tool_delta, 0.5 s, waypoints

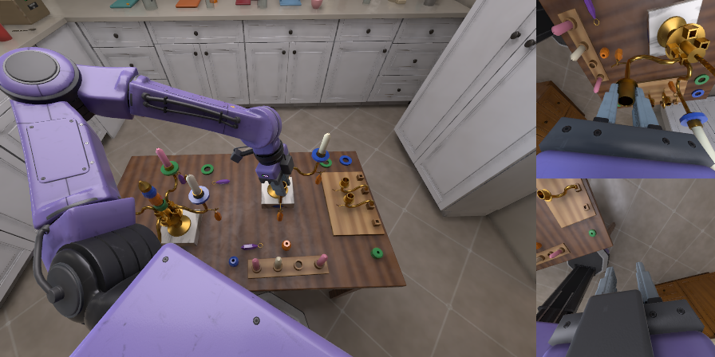R 541 339 170, 0 100 -1, 100 0 -10, 35. L 40 480 315, 28 96 -8, 36 -3 93, 27. Base. Head 29 54. Camera 745, 0 81 58, 100 0 0

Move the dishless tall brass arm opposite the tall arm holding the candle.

R498500499500500500500 L532476429511499536473 B500500500 E500500
